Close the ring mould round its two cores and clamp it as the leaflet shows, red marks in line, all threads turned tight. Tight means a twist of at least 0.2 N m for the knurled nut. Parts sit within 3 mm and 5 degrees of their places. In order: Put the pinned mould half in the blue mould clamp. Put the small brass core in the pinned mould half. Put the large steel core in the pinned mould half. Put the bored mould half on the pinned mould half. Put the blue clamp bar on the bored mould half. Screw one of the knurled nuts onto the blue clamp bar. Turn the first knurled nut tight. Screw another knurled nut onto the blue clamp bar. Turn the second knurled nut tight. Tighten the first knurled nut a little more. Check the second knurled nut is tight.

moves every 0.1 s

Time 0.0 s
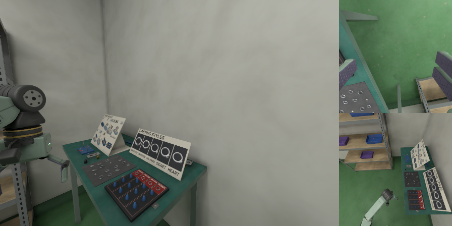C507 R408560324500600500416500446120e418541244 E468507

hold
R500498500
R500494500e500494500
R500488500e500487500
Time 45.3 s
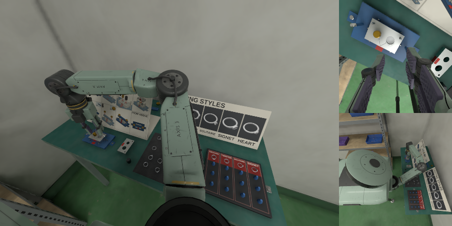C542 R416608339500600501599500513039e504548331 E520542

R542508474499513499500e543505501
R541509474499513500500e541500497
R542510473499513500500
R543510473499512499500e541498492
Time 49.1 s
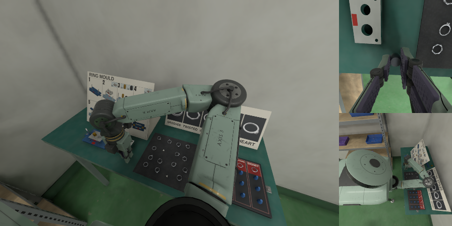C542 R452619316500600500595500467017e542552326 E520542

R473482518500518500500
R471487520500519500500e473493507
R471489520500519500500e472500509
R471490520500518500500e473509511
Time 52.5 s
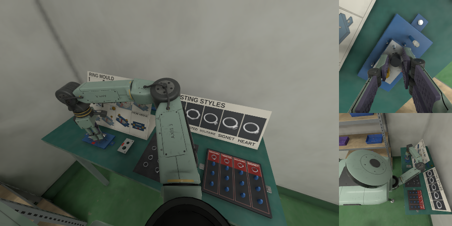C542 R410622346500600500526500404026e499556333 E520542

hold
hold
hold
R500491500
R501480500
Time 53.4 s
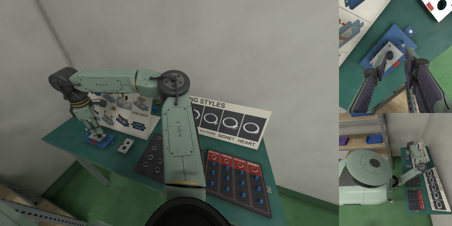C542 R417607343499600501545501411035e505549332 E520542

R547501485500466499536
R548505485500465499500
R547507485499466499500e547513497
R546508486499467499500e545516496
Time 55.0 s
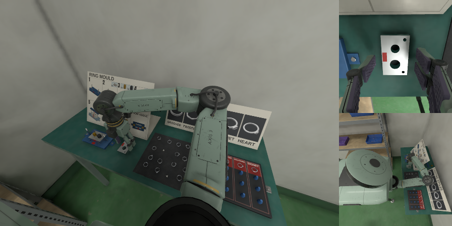C542 R447625334500600500594500465068e537561330 E520542

R500516501
R500510500
R500505500
R500502500
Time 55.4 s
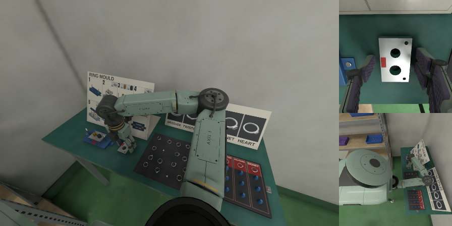C542 R447629334500600500594500465068e537563330 E520542

hold
R500500500500500500460
R500500500500500500460
R500500500500500500460
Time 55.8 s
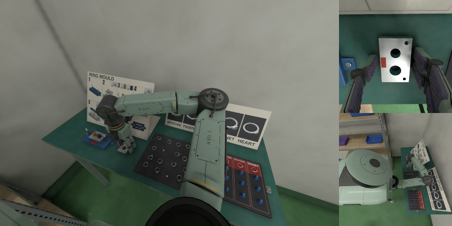C542 R447629334500600500594500465057e537563330 E520542

R500500500500500500460
R500499500500500500460
R500500500500500500490
R500500500500500500490
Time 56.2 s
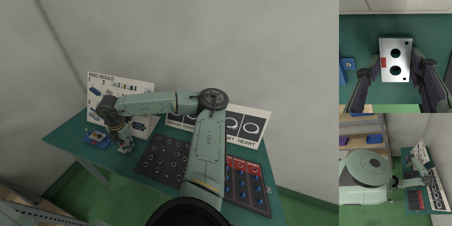C542 R447629334500600500594500465048e537563330 E520542

R500500500500500500490
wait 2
R500489500
R499476500500499500500
R493463502500493500500
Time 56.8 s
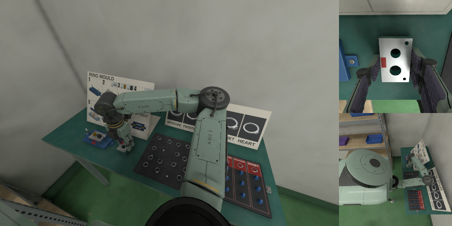C542 R447624334500600500594500465048e537561330 E520542

R486456505500484500500e485485501
R475462508500472500500e473493506
R465474510500461500500
R460486512500456500500
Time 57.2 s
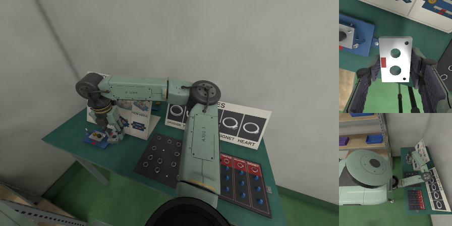C542 R436608337500600499600500505048e526557332 E520542

R460493512501456500500
R460495512501455500500
R460496512501456501500
R459497512500455501500
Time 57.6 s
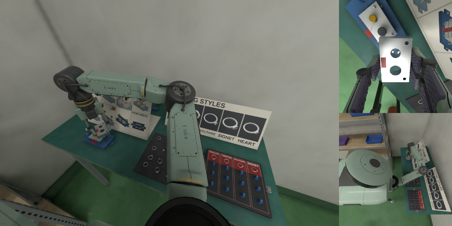C542 R419605343500600499575500566048e507559335 E520542

R463500512501458501500
R471512509501467501500
R482524506501480500500
R493527503501491500500
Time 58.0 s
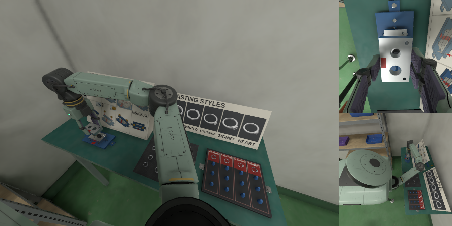C542 R407610346501600500536500593048e495563335 E520542

R499523501
R500513500500500501500
R500504500
hold
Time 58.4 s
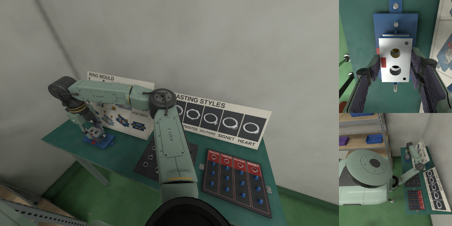C542 R406617347500600500534500594048e495566335 E520542

hold
R501503500
R501506500
R500508500
R500508500
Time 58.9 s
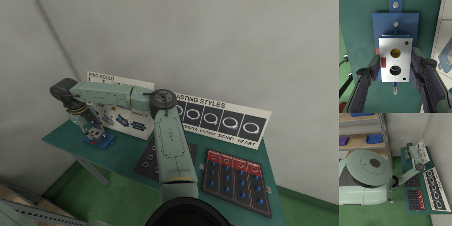C542 R406619347500600500534500594048e495567335 E520542

R500508500
R500507500
R500504500
hold
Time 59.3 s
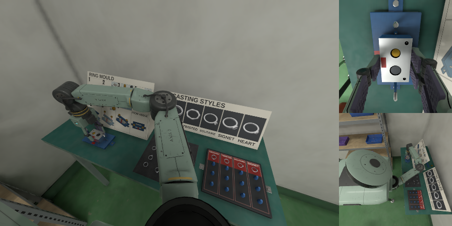C542 R406622347500600500534500594048e496569336 E520542

hold
R500501500500500500510
R500501500500500500507
hold
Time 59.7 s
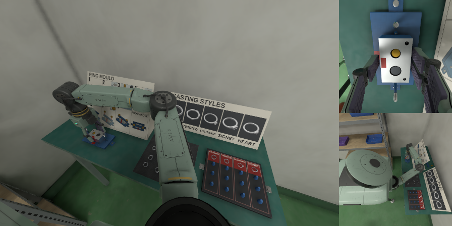C542 R406622347500600500534500594058e496569336 E520542

hold
hold
hold
hold
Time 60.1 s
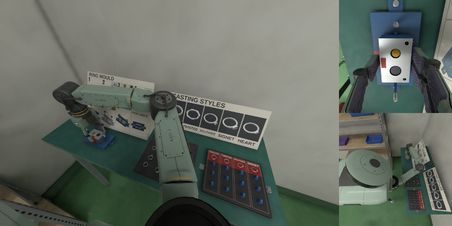C542 R406622347500600500534500594055e496569336 E520542

hold
hold
R501489500
R502477499500499500491e501492499
R508465494e505488499
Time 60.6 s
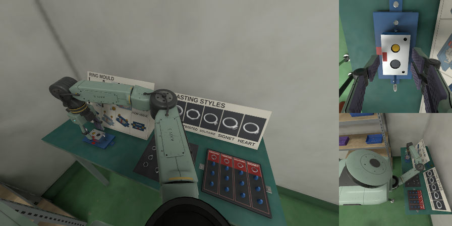C542 R407615346500600500533500594054e496567335 E520542

R515460488500498500500e513480498
R520456484500496500500e518470496
R522460482500496499500e521466493
R518469485500497499500e516475494
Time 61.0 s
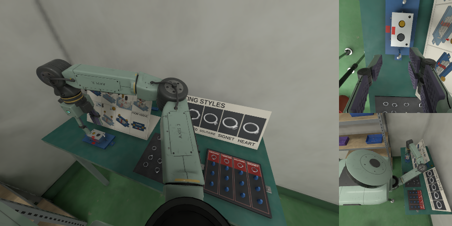C542 R415598339500600501529499596046e503555334 E520542

R513479490499498500500e511486496
R507489495
hold
hold
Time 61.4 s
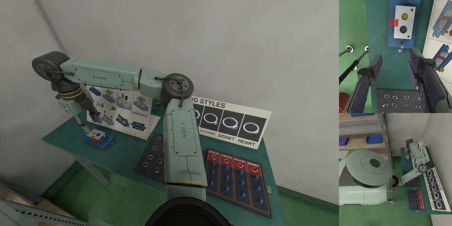C542 R418593338499600500528500596046e507551333 E520542

hold
hold
B501499500
B508495500
B521488499
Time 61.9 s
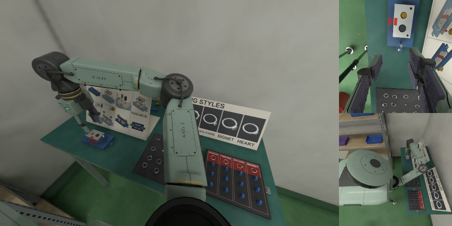C542 R418593338500600500528500596046e506552332 E520542

R502500501500500500500 B535481499
B544476499
R501501501 B544476500
B537480500
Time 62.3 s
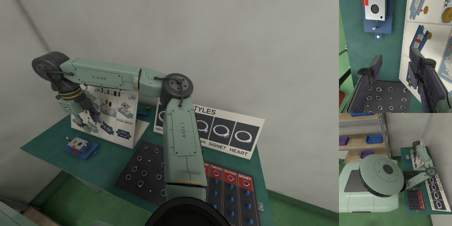C542 R418593337500600500528500596046e504551331 E520542

B526486500
B511494500
hold
hold
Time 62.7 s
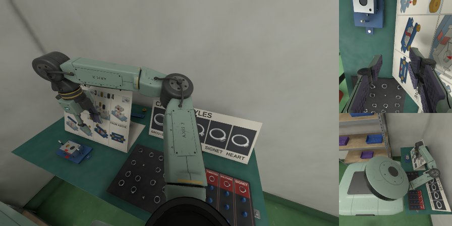C542 R418593337500600500528500596046e507552333 E520542

hold
R501500501
hold
hold
hold
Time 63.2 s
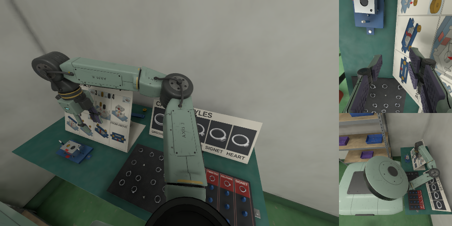C542 R418593337500600500528500596046e506551332 E520542

R500489500
R500476500
R500461500
R500453500
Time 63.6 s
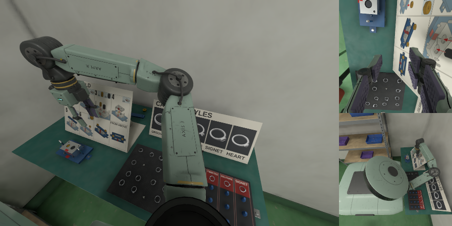C542 R418581338500600500528500596046e505547331 E520542

R501447502
R502448506
R507453519
R512463531
